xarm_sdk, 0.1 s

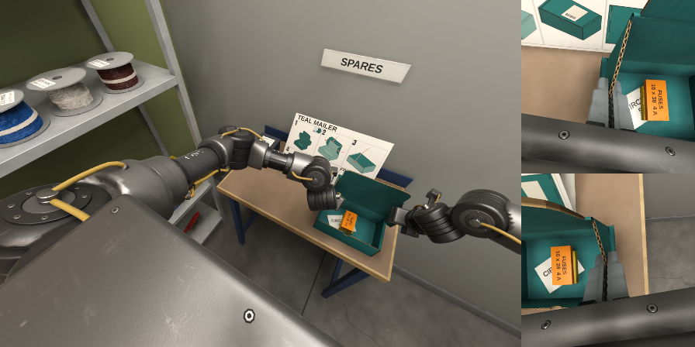R 609 -197 175, 51 5 -86, 16 -99 3, 2. L 598 34 158, 68 -7 -73, -13 -99 -3, 2. Base. Camera 116 40 771, 54 34 -77, 53 -85 0
right.set_servo_cartesian([608.9, -197.1, 174.6, 177.8, -30.9, 10.1])
right.set_gripper_position(16)
left.set_servo_cartesian([598.0, 33.9, 157.9, -177.3, -42.9, -9.5])
left.set_gripper_position(19)
base.move(0.0, 0.0, 0.0)

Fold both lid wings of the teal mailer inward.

right.set_servo_cartesian([608.4, -190.0, 174.4, 179.9, -31.1, 1.0])
right.set_gripper_position(23)
left.set_servo_cartesian([597.5, 24.4, 157.7, -179.8, -43.0, 0.2])
left.set_gripper_position(24)
